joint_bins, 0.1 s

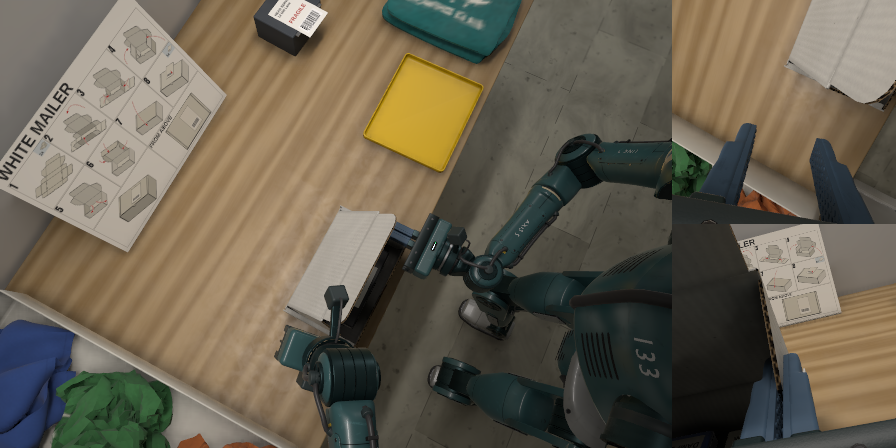R joints 21 21 -74 106 -62 -75 89, 458 -38 931, 100 -2 -4, -2 -100 -1, 2. L joints 118 53 -119 117 84 -66 -19, 477 220 1056, 35 -3 -94, -93 -13 -34, 42. Torso joints 451. Base. Camera 424 206 1824, 12 -22 -97, -89 -45 -1

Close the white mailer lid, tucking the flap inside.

128 128 128 128 128 128 128 0 126 116 131 126 130 127 132 98 128 128 128 128
